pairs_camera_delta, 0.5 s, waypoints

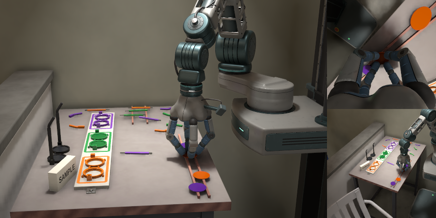R 74 111 1180, 0 95 31, -100 3 -8, 23, tips 0 -21 156, 22 0 157, 0 21 157, -19 0 157. Base. Camera 494, 0 -95 -31

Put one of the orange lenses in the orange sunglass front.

position x=-40 y=-16 z=-16 rotation rx=+0.1 ry=+5.1 rz=+1.6 grip=-15 thumb thumb_x=+0 thumb_y=+3 thumb_z=-1 index index_x=-8 index_y=+0 index_z=-3 middle middle_x=+0 middle_y=-7 middle_z=-3 ring ring_x=+5 ring_y=+0 ring_z=-3 | base forward=+0 left=+0 turn_left=+0.0
